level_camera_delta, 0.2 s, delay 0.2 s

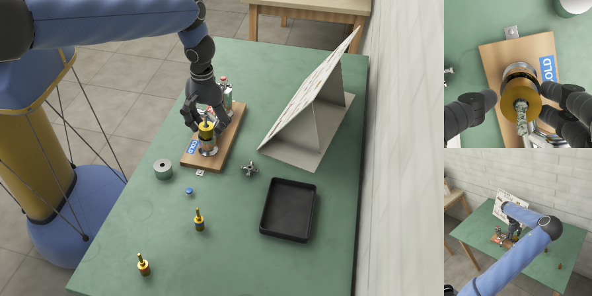R -70 776 834, 1 100 0, -85 0 52, 47, tips 0 -35 176, 15 34 178, -15 35 178. Base. Camera 894, -3 72 69, 100 3 0

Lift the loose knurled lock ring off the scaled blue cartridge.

R498500499501588501501t500500500i500500500m500500500 B500500500
